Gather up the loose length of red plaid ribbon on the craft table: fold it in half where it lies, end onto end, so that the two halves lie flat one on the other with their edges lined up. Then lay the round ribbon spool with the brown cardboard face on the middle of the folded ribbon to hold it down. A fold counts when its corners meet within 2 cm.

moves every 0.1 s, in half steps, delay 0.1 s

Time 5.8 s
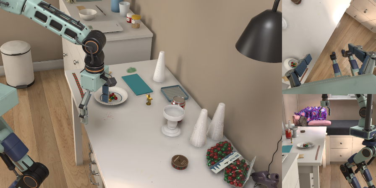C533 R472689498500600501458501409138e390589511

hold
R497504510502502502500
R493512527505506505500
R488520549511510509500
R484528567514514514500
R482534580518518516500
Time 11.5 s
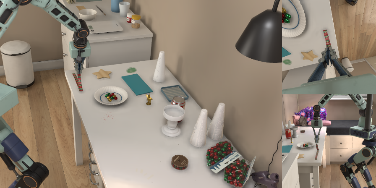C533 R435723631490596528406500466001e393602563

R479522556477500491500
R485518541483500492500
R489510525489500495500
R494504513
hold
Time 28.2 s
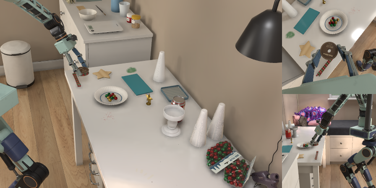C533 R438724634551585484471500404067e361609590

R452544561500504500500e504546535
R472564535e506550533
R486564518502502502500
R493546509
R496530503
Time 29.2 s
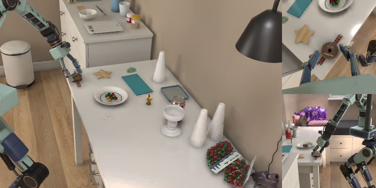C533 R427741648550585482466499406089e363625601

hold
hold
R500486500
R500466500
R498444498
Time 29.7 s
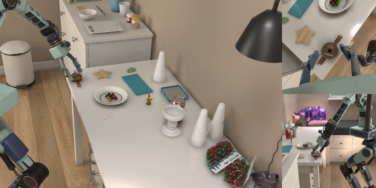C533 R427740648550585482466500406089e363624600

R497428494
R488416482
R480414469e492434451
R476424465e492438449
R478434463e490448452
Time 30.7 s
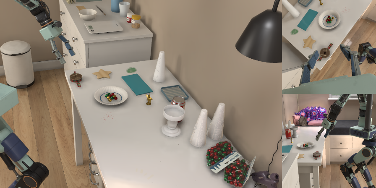C533 R420709638550585482467500406089e360601582

hold
hold
hold
hold
hold
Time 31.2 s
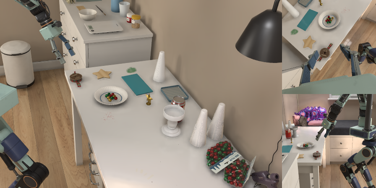C533 R420709638550585482467500406089e360601582

hold
hold
hold
hold
hold
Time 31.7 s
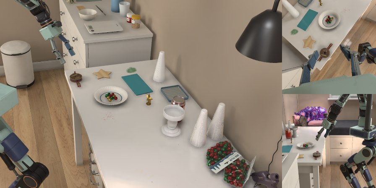C533 R420709638550585482467499406089e360601582

done
